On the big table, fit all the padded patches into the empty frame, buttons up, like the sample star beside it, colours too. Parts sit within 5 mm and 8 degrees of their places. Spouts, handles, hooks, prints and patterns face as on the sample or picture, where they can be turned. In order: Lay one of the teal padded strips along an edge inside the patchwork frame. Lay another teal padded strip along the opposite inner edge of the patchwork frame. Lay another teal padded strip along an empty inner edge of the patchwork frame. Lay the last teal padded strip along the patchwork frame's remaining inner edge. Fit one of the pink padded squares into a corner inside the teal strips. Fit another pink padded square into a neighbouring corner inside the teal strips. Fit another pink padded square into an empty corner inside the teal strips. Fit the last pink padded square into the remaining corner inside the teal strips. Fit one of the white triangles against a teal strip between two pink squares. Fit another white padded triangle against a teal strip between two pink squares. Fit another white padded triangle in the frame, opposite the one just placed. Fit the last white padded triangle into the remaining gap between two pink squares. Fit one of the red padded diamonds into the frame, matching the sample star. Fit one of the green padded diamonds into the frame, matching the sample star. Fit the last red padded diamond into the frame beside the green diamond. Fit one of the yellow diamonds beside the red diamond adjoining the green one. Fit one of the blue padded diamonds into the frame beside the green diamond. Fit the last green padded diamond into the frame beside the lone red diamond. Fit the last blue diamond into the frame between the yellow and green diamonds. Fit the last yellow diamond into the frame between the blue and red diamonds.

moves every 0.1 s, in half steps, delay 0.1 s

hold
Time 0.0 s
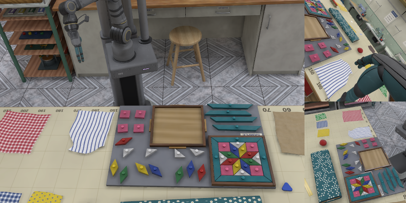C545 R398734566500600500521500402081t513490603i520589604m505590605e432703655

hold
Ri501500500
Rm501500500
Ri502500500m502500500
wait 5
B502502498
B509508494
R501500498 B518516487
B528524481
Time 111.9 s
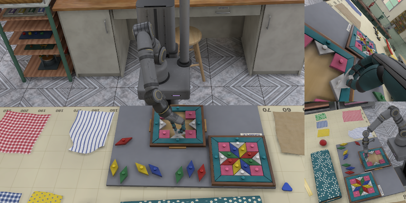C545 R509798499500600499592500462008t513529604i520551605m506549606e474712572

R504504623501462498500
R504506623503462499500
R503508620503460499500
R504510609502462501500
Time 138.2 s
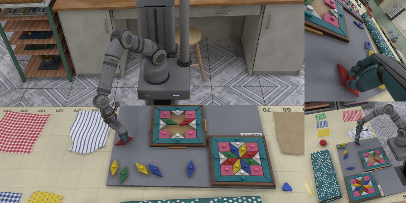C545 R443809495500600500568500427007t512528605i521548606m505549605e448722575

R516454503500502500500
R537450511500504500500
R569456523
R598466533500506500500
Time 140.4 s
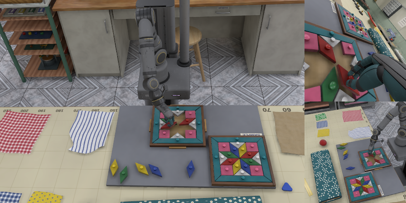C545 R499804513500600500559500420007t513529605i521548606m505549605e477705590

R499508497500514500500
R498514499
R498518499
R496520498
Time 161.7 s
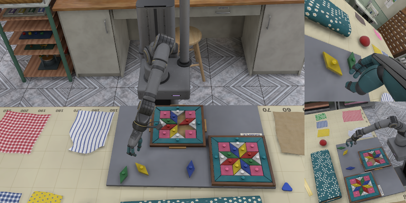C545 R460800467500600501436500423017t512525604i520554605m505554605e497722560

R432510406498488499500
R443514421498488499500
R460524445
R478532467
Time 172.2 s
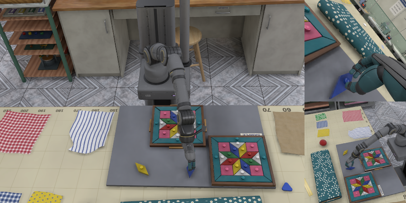C545 R521806453500600500501500400018t512524605i520555605m506555605e505734553

R497506501
R496514500
R496522500
R498522499
R500514500
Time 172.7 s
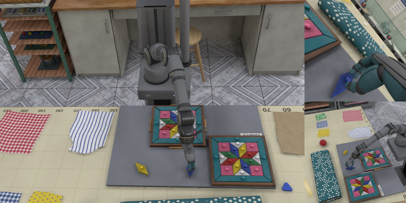C545 R520808453500600500501500400018t512524605i520555605m506555605e505735553

R500506500
hold
Rt501503500i500497500m500497500
Rt501505500i500495500m500494500
Ri500495500
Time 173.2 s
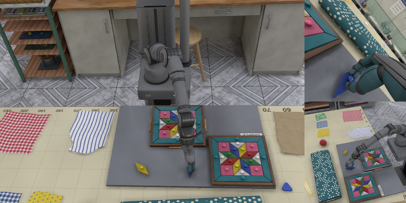C545 R520809453500600500501500400018t512524605i520554605m506555605e505735552

Rt500505500i500494500m500494500
Rt500500499i500494500m500494500
Rt500501500i500499500m500498500
Rt500505499i500498499m500499499
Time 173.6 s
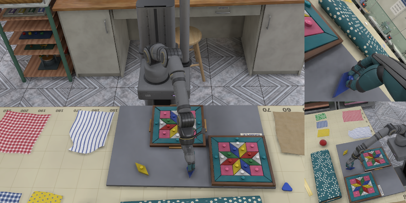C545 R520809453500600500501500400009t513527605i520549606m506548606e505735552

Rt501506499
R497498501t501507499i500498499m500498499
R498484499
R497468501
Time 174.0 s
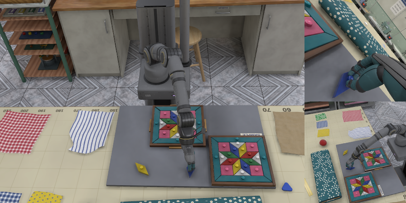C545 R520809453500600500501500400008t513528605i520549606m506548606e505735552

R497452514500492500500
R494448535500486500500
R490456566500478500500
R485464593500472500500
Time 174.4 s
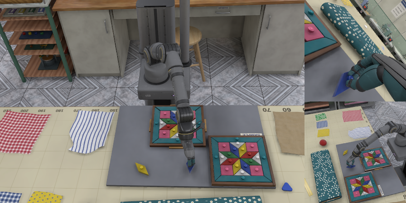C545 R520802456500600500506500400008t513528605i521549606m506548606e503731555

R485476613500470500500
R483486621502468501500
R482494623502468501500
R482500623503468499500
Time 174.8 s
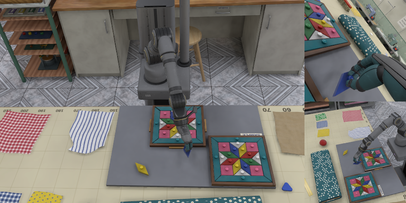C545 R518799475500600499523499403008t513528605i521549606m506548606e496717566

R483502621503468499500
R484506619502470501500
R484510608502470501500
R485514593500472500500
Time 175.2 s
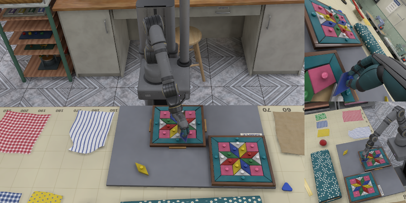C545 R515799495500600499540500408008t513528605i521549606m506548606e486708578

R489524564501478498500
R492530539501486498500
R497526516
hold
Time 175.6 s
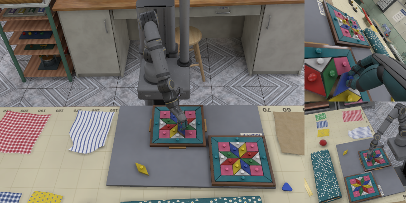C545 R514803506500600499551499414008t513529605i521549606m506548606e481706585

hold
R498500499502500501500
hold
hold
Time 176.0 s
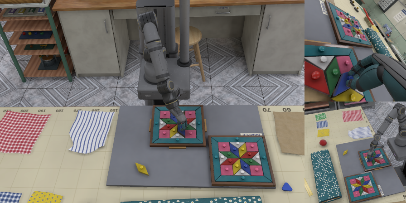C545 R513804506500600500551500414008t513529605i521549606m506548606e480706584

hold
hold
R497502496
R497506496498498499500
R497512496
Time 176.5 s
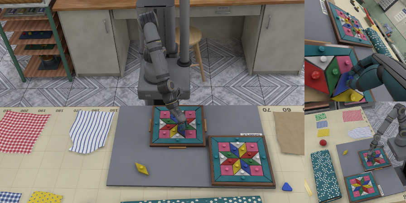C545 R513804506500600500551500414008t513529605i521549606m506548606e480706584

R497518496
R499520497500502500500
R501518498
R500512500
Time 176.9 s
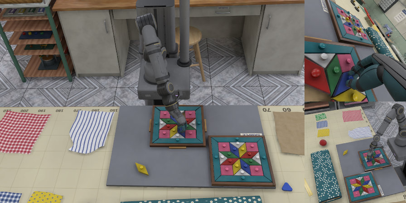C545 R513807505500600500551500414008t513529605i521549606m506548606e478707581

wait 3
R498502499t501504499
Rt500501500i500499500m500499500
Rt500499500i500501500m500501500
Ri500501500m500502500
R498500499t500498500i500502500m500502500
R498496499t500497500i500503500m500503500
